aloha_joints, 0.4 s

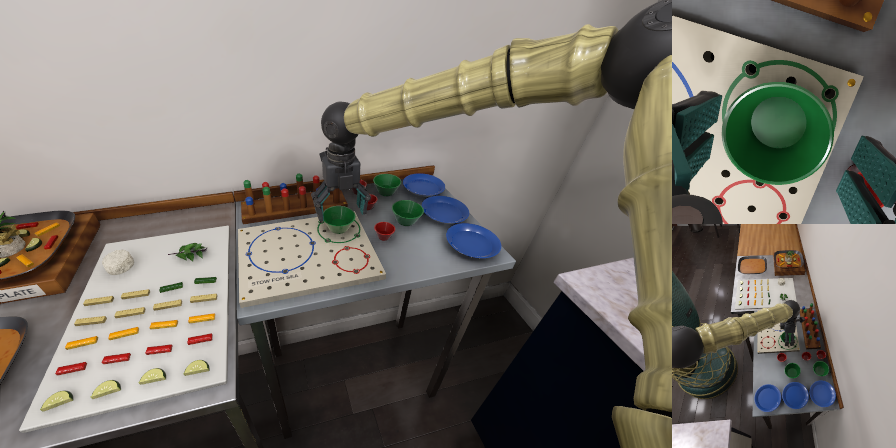R joints 122 23 50 94 -60 -66 43, 788 -64 61, 0 0 -100, 18 -98 0, 100. Torso joints 565. Base. Head -4 39. Camera 136 -5 546, 77 -5 -63, -7 -100 0
[2.127, 0.408, 0.880, 1.635, -1.044, -1.151, 0.753, 0.89, 0.565, 0.000, 0.000, 0.000, -0.070, 0.681]

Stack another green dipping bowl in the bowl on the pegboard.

[2.151, 0.510, 0.860, 1.622, -1.054, -1.197, 0.660, 0.93, 0.565, 0.000, 0.000, 0.000, -0.071, 0.681]
